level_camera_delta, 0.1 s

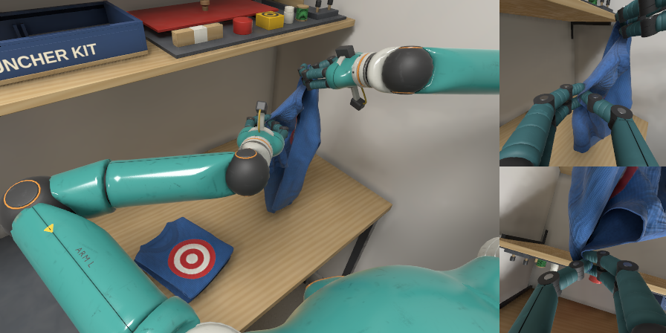R 144 265 650, -47 35 81, -76 32 -57, 0, tips 0 6 141, 12 8 144, -12 9 145. L 55 362 577, 21 21 95, 98 0 -22, 0, tips 0 5 146, 12 -5 147, -12 -6 147. Base. Camera 738, 2 65 76, 100 -3 0

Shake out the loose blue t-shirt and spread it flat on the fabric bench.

R500500500t500521485i500483491m500478488 L480474495499487500500t500468478i500524486m500525486 B500500500
